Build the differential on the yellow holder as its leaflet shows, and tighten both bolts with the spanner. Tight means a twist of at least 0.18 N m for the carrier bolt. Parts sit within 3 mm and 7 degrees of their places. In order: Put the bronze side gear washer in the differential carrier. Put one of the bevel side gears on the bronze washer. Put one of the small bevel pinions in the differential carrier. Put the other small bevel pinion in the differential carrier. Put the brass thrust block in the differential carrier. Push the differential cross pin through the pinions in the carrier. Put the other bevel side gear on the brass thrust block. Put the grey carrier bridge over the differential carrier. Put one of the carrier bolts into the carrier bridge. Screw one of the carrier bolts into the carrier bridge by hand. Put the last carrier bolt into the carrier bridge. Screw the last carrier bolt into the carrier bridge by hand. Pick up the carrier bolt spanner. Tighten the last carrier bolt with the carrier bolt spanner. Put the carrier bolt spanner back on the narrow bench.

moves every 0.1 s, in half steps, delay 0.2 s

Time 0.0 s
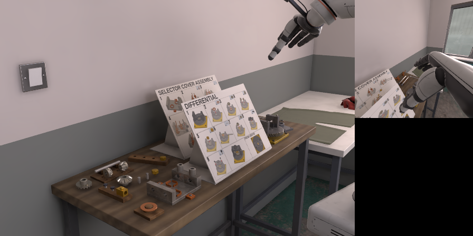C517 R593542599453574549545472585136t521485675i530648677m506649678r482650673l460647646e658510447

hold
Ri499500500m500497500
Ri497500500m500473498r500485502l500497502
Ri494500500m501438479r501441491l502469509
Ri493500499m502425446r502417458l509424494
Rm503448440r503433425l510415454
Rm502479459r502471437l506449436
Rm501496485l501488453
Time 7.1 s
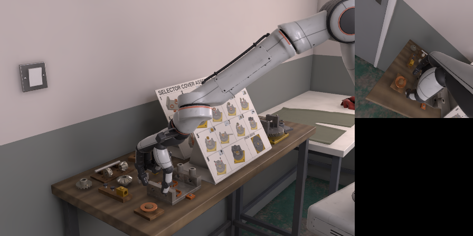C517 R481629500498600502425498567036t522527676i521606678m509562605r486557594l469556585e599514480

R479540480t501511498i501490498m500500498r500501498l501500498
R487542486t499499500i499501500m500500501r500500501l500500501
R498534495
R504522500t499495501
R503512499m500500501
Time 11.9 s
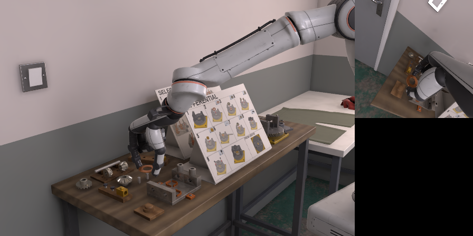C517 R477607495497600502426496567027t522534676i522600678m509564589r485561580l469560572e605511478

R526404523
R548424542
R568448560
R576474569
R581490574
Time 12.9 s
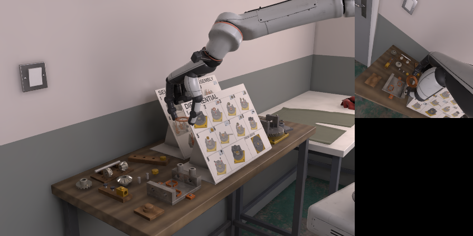C517 R508584524497600501425497567027t522534676i522600678m509564589r485561580l469560572e636503481

R582498572
R582498572501500498500
R578498574
R576498578501500498500
R571500582
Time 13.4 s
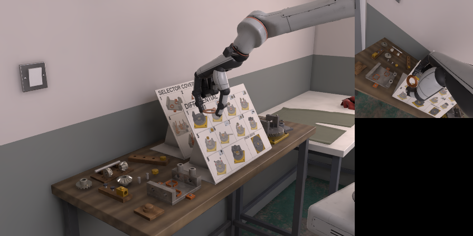C517 R530584544498600501425497566027t522534676i522600678m509564589r485561580l469560572e648503476

R569498586501500498500
R568500585
R567500586501500498500
R563500585
R566498588501500498500
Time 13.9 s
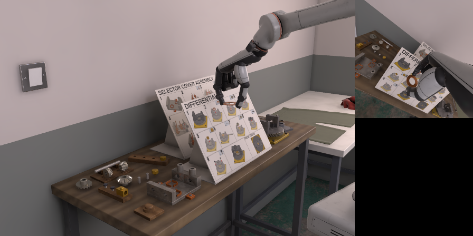C517 R550584570498600501424498565027t522534676i522600678m509564589r485561580l469560572e647503474

R569500587
R565500586501500498500
R562500586
R560500590501500498500
R557500592
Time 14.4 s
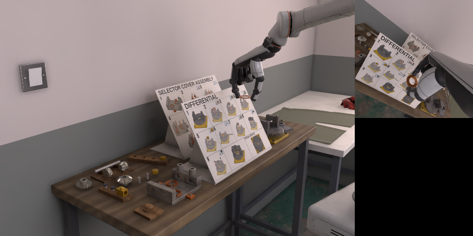C517 R565584592498600501424498565027t522534676i522600678m509564589r485561580l469560572e640503483

R556500594501500498500
R552498592
R553498595
R552500592
R551500591
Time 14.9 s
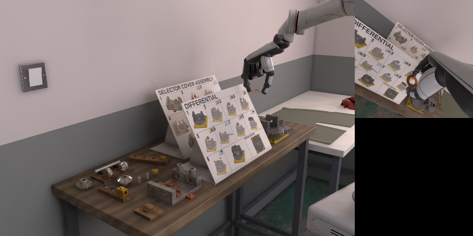C517 R580584618499600500424499565027t522534676i522600678m509564589r485561580l469560572e636506502

R552498592
R553498595501500498500
R552502592
R551506591
R548520588t501507499i500492498
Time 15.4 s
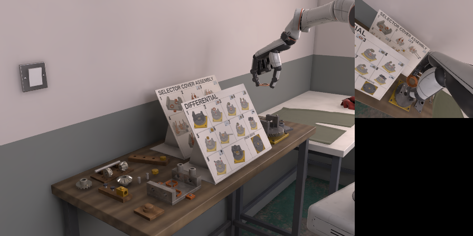C517 R596584647500600499423501564027t522534676i522600678m509564589r485561580l469560572e636516525

R546538579
R530532550
R511512517
hold
hold
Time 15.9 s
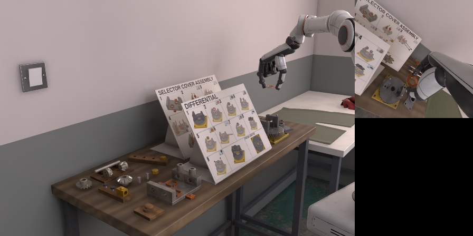C517 R604591661500600499423500564028t522533677i521600678m509564589r485561580l469560572e639528541

hold
hold
R499498497
R497498496
hold
hold
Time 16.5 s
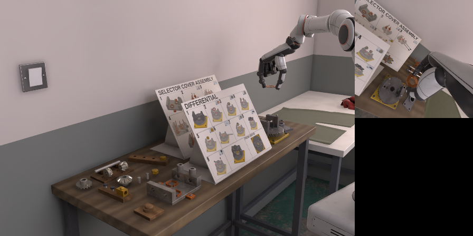C517 R603590661500600500424500564028t522533677i521600678m509564589r485561580l469560572e639527540

hold
R502540508500498500500
R505582516
R504604514
R501594503
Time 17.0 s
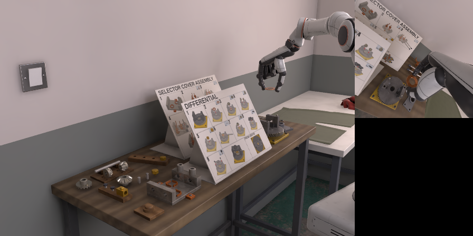C517 R604599663500600500423500564028t522533677i521600678m509564589r485561580l469560572e639530543

R500570496
R500540496
R501516498
hold
R499498497t499508499
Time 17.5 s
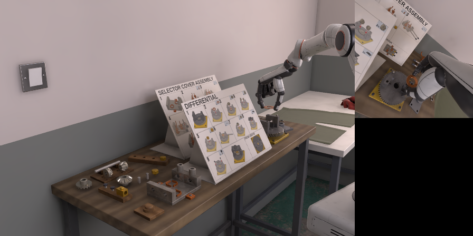C517 R604616664500600500423500564028t522533677i521600678m509564589r485561580l469560572e639532545

hold
hold
hold
R495500484
R489506469502500501500
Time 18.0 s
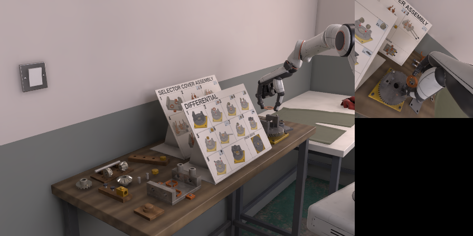C517 R604616664500600500423500564028t521533677i521599678m509564589r485561580l469560572e638532545

R488520464
R489538466
R493552480500498500500
R496556491
R499550497
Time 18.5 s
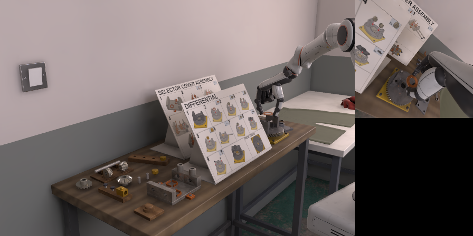C517 R601624657499600501423499564028t521533677i521599678m509564589r485561580l469560572e638528541

R501536498
R501522498
R499510497
R499504497
hold
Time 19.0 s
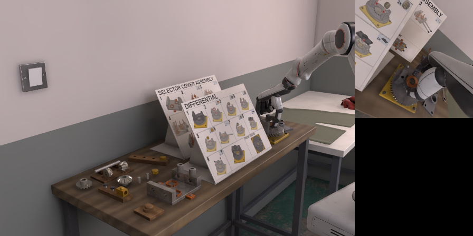C517 R601634657499600501423499563028t521533677i521599678m509564589r485561580l469560572e637531544

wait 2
R501500498
R501502498
R501506498
R501506498502502501500
R499504497
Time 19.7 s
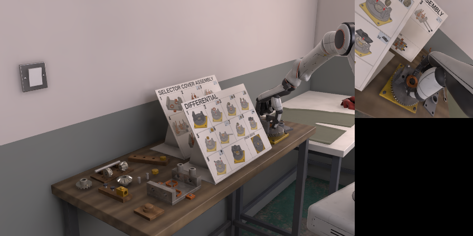C517 R601635657499600501423499563028t521533677i521599678m509564589r485561580l469560572e637531544

R499498497500500500500
hold
hold
hold
hold
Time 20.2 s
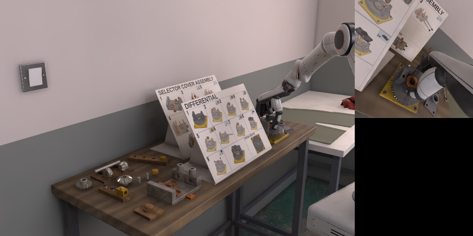C517 R601636657499600501423499564028t521533677i521600678m509564589r485561580l469560572e637531544

hold
Rt501507499i501494499
Rt501503500i501497500
Rt500499500i500501500
hold
Rt500498500i500501500
Rt500498500i500502500
Rt500496500i500504500
Rt500495500i500503500
Rt500495500i500501500
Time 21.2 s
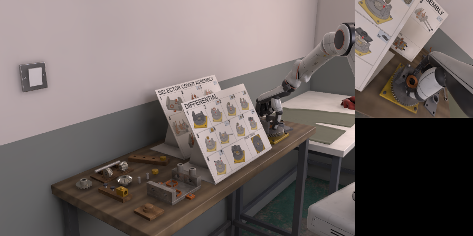C517 R601636657499600501423499564031t521531677i521603678m509564589r485561580l469560572e637531544

hold
Rt500498500r501500500l499500500
hold
hold
R501488498
R501476498t500501500r499500500l501500500
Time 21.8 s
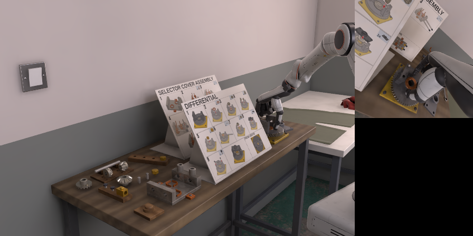C517 R601636657499600501423499564038t521526677i521605678m509564589r486561580l467560572e637531544

R501458498m500498506r499499502l501500502
R499442497i500501500m500497510r500497509l502497505
R495422502m500497511r500499507l502497509
R486416508m500500509r500499504l501498505
R469430524m500501506r500500503l500500502
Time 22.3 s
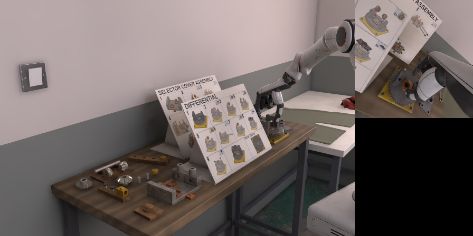C517 R600623657499600501423498564035t521526677i521605678m509561599r486559587l469557578e638528541

R456452535m500500503l500500502
R460472531m500500502r500500503
R474484518r500500503l501500502
R492492507r500500503l501500502
Rr500499502
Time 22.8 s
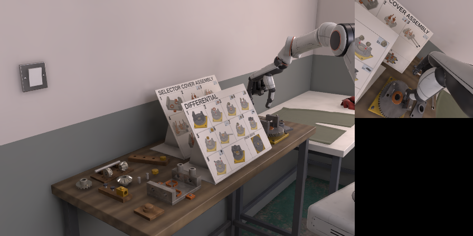C517 R591611664500600501423499564036t521526677i521606678m509562605r486558591l469556583e634533545

Rr500499502l500499501
R499498497l501499501
hold
Rt500496501i501506502m499500506
Rt500483502i503519502m498502527
R501498498t501471501i507531501m497531559
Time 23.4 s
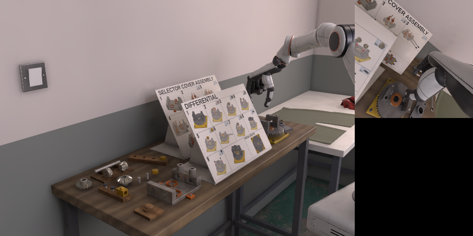C517 R591611665499600501423499564038t521525677i521608679m509561607r486557594l470555585e634533545

Rt501468498i507529498m499577562
Rt500475496i505521496m501572538
Ri506511497m503551509
Rm502521500
Ri503502500
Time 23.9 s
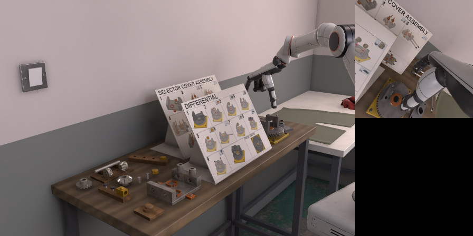C517 R591611665499600501423499564136t521486675i531647677m508639678r486557594l470555585e634533545

hold
hold
hold
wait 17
R500474496t500509502i500494501m500497500
R502446492t500514502i500489501m500492500
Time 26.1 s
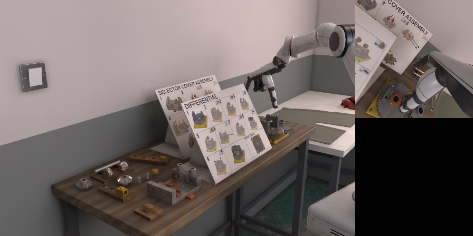C517 R591611665499600501423499564136t521484675i534649677m509649678r486557594l470555585e634533545

R503414490t500516501i500486500m500488500
R504398489t500511500i500488500m500488500
R503390486t500510500i500488500m500488500
R497390485t500512500i500487500m500488500
R478402481502502501500t500513500i500488500m500488500
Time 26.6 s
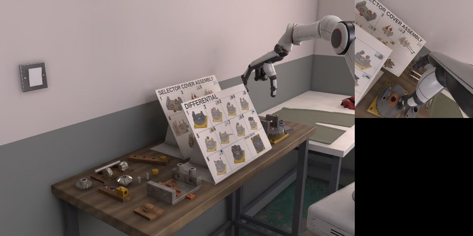C517 R592592663499600501423498564109t521503677i533631678m509635678r486557594l470555585e634529542

R457414474504504502500t500510500i500488500m500488500
R434442457504506502500t500509500i500495500m500488500
R421470441505510503500t500502500i500495500m500490500
R416488432507512504500t500502500i500496500m500495500
R418494428506512506500t500502500m500497500
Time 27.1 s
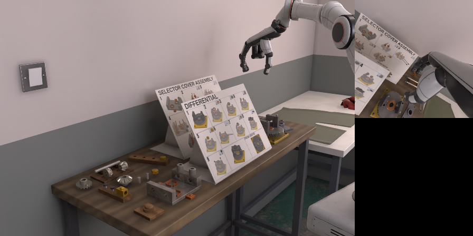C517 R581570655497600504426495567074t521520677i533614678m509615678r486557594l470555585e631521532

R419498426506510506500t500503500
R421498427506510506500i500498500m500497500r500500499l500500499
R419496426504512505500i500499500m500499500r500499500l500500501
R421498427504512505500t500501500r500499500l500500501
R421498427504512505500m500501500r500500501
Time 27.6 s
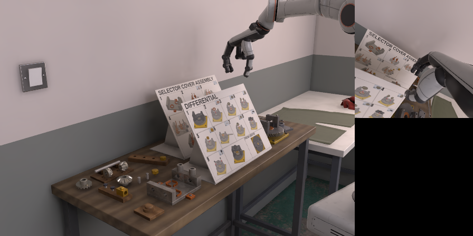C517 R558570636493599510435488575066t521522677i533610678m509609678r486557593l470555584e628510512

R423498428502512505500
R423498428500510504500
R421498427498510504500l500500499
R424496427498512504500
R422498426495512504500
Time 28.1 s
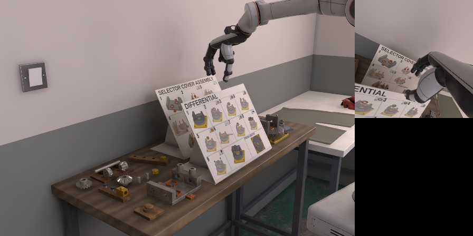C517 R533570615490599513445484582066t521523677i533610678m509610678r486557594l470555585e626507501

R422498426495510504500
R423498428496510503500
R422498426496512503500
R426498428496512503500
R427498426496510503500
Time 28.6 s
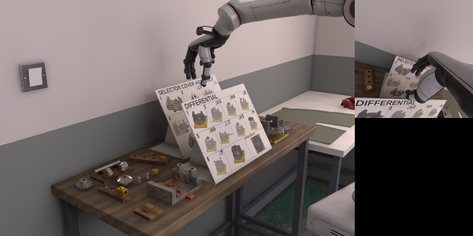C517 R514570597489599511454485588066t521523677i533610678m509610678r486557594l469555584e619508497

R427498424494510499500
R427498424493512496500
R428498422493512496500
R431500422493512496500
R431498422493512496500
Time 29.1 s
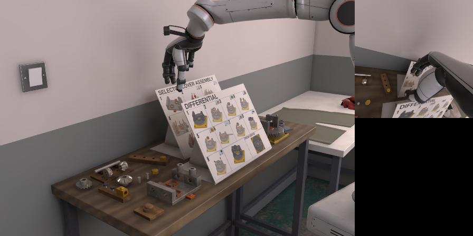C517 R493570575491599508466489593066t521523677i533610678m509610678r486557594l469555584e606512496

R430498423494510494500
R433500422494510494500
R438510418494510494500
R449524418494510494500
R466552429494508494500
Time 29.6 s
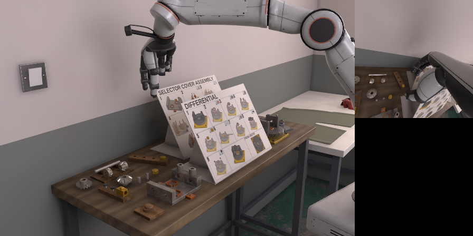C517 R474570553496600504477496597066t521523677i533610678m509610678r486557594l469555584e586524493

R484576450496504495500
R490594476
R487600495
R484604505
R484604509
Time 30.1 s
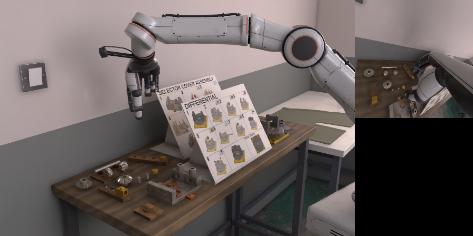C517 R466589539500600501482499598066t521523677i533610678m509610678r486557594l469555584e578531490

R484604509
R482602508
R483600507
R485592508
R490566506
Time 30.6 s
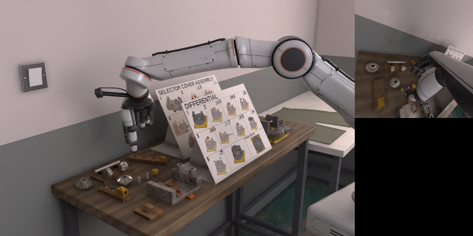C517 R459620541501600500482500598066t521523677i533610678m509610678r486557594l469555584e571540492

R495540504
R499514502
hold
hold
hold
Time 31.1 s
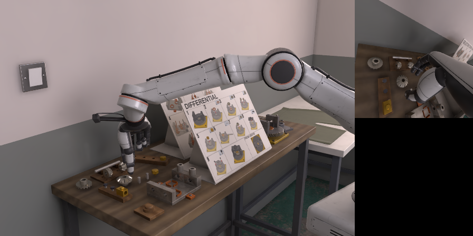C517 R457631542500600500482500598066t521523677i533610678m509610678r486557594l469555584e568545493

hold
R504498500
R506496501
R505496503
hold
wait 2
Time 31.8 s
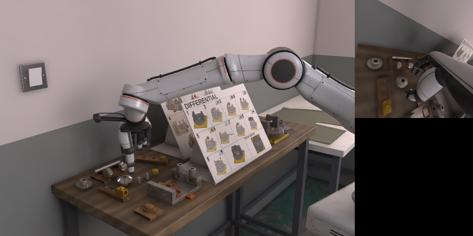C517 R458631543500600500481500598066t521523677i533610678m509610678r486557594l469555584e568544493

R504498497
R505498496
R505498496
hold
hold
hold
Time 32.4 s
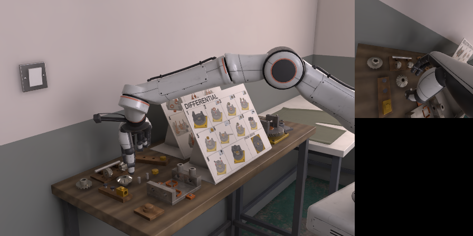C517 R458631542500600500482500598066t521523677i533610678m509610678r486557594l469555584e569544493

R493508501498500499500
R482522499
R476536498
R476542498
R485540499
R496536500
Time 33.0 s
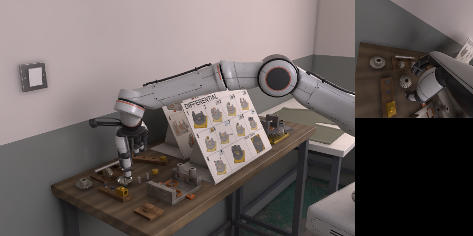C517 R453637542501600499482501598066t521523677i533610678m509610678r486557594l469555584e563553493

R503522499
R504514500
hold
R503500499
hold
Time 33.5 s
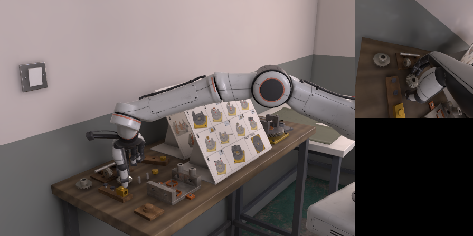C517 R452645542501600500482501598066t521523677i533610678m509610678r486557594l469555584e562556493

Rt500503500i500497500m500497500
Rt500509500i500492500m500492500
Rt500501500i500499500m500499500r500500499
Rt501506499i500498499m500498499r500500498l501500499
Rt501512498i500494499m500494499r500500496l501501496
Rt501520497i499490499m500490498r500500496
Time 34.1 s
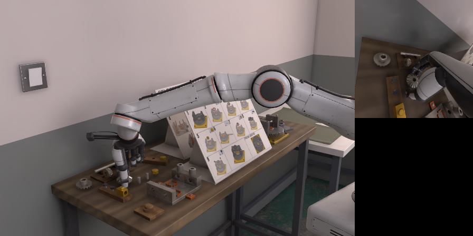C517 R452645542500600500482501598057t521527677i533605678m509606678r486557594l470555584e562556493

Rt501515497r500500496l501501496
Rt501516497i499491499m500491498r500500496l501501497
Rr500500496l501501497
Rm500490498r500501496l500501497
Rr500501496l500501497
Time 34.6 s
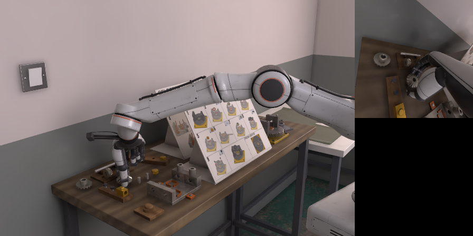C517 R452645542500600500482500598046t522534676i533601678m509602677r486557587l470557578e562556493

hold
Rt501517496r499501496l500501497
hold
hold
R503488499r500502499l500501499
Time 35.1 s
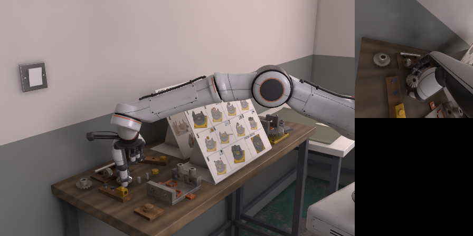C517 R452645542500600500482500598046t522534676i533601678m509602678r486558582l470559574e562556493

R503474499
R504450500
R508430498m500491497r499502499
R516410495
R522400494
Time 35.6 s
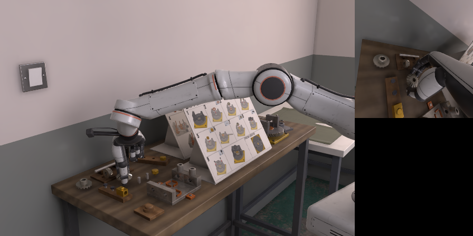C517 R452638542500600500482500598046t522534676i533601678m509602678r486560580l469560572e564552493

R526394494
R527392492
R528392490
R528390490
R527392492
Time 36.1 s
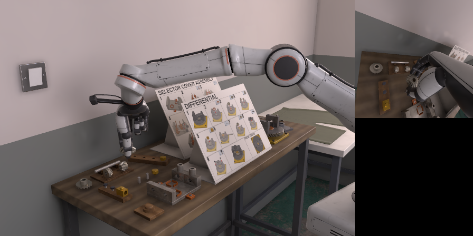C517 R458611540500600500481500598046t522534676i533601678m509602678r485561580l469560572e572538491

R527392492
R530390496
R532394504
R539410528499496497500
R550430555499492497500
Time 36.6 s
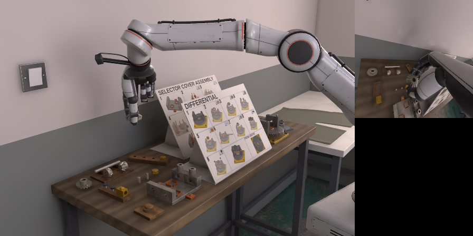C517 R466579538500600500481500598046t522534676i533601678m509602678r485561580l469560572e578531490

R563458573500490500500
R573480579500490500500
R577494581500488500500
R575496580500488500500
R576496578499488502500
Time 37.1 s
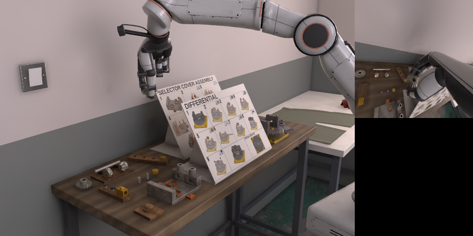C517 R480570555501600499473501596046t522534676i533601678m509602678r485561580l469560572e594519495

R577496581501488503500
R579496582502490501500
R580496580502490501500
R581496576500488500500
R583494573500488500500
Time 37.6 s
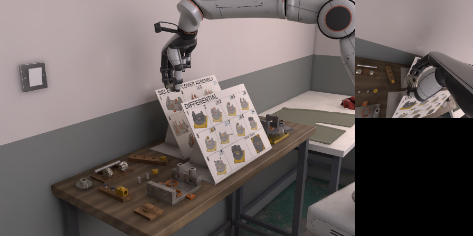C517 R500570577500600499462501592046t522534676i533601678m509602678r485561580l469560572e609512499

R587496570502490501500
R587496566502490501500
R588496564502490501500
R589496567500490500500
R591496568500490500500
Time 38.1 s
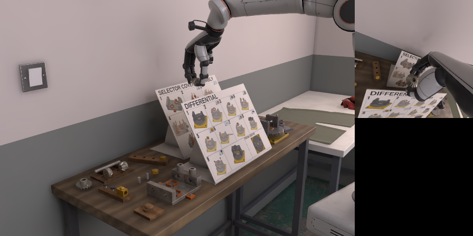C517 R523570597500600499451501587046t522534676i533601678m509602678r485561580l469560572e620508501

R587496566502490501500
R590496565502490501500
R590498565500490500500
R588498564501490498500
R587498566501490498500
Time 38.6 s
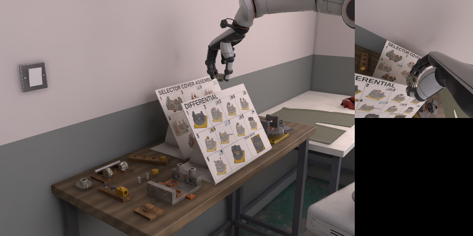C517 R549570618500600499441500581046t522534676i533601678m509602678r485561580l469560572e626508506

R588496564500488500500
R586498563500488500500
R588498564502490501500
R587498566502490501500
R585496565500490500500
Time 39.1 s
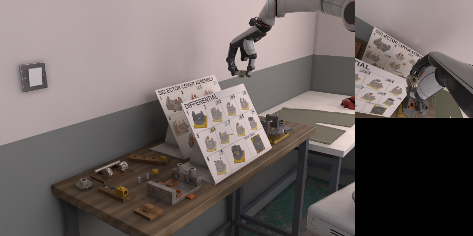C517 R570570634500600500433500574046t522534676i533601678m509602678r485561580l469560572e630512517

R587498566500490500500
R586502563500490500500
R586508563500490500500
R579524559500492500500
R572548553500494500500
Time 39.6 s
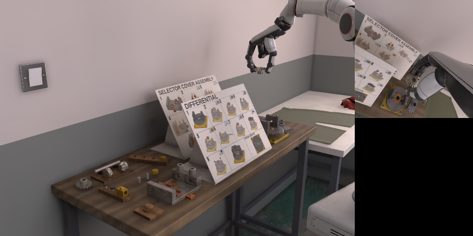C517 R594570653500600500426500567046t522534676i533601678m509602678r485561580l469560572e636523535

R546576532
R524586515
R508556502503500499500
R499514497
R498494495
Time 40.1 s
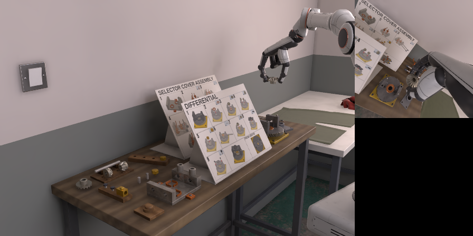C517 R607589664500600499423500564046t522534676i533601678m509602678r485561580l469560572e640530544

hold
hold
hold
R497496496500498500500
R496496495
hold
